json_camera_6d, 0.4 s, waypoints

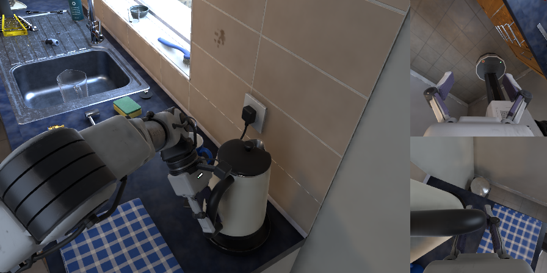R 14 176 712, 39 88 27, -55 46 -70, 23. L -814 -162 772, -6 76 65, 98 18 -13, 96. Camera 764, 6 -76 -65
{"right": {"position": [0.014, 0.176, 0.712], "rotation": [0.739, -0.128, -0.661, -0.546, 0.461, -0.700], "gripper": 0.023}, "left": {"position": [-0.814, -0.162, 0.772], "rotation": [0.214, -0.626, 0.750, 0.975, 0.182, -0.126], "gripper": 0.096}}

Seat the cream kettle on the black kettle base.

{"right": {"position": [0.020, 0.182, 0.717], "rotation": [0.718, -0.109, -0.687, -0.570, 0.474, -0.671], "gripper": 0.000}, "left": {"position": [-0.815, -0.162, 0.771], "rotation": [0.214, -0.627, 0.749, 0.975, 0.181, -0.126], "gripper": 0.096}}
